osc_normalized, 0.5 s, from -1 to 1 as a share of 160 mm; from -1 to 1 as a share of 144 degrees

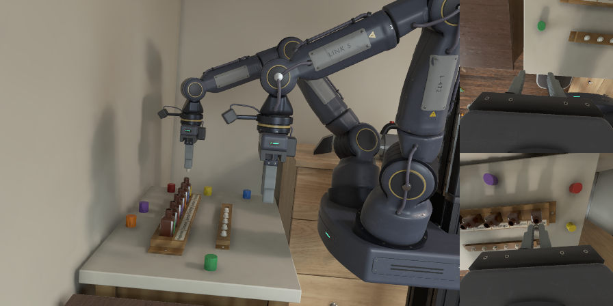R 567 -162 125, 0 0 -100, 0 -100 0, 11. L 362 279 172, 0 0 -100, -1 -100 0, 46. Base. Camera 434 1077 383, 1 -99 -17, -100 -2 8

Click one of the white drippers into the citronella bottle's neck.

[0.005, 0.000, -0.065, 0.000, 0.000, 0.000, 1.00, -0.003, 0.000, 0.001, 0.000, 0.000, 0.000, 0.16, 0.000, 0.000, 0.000]
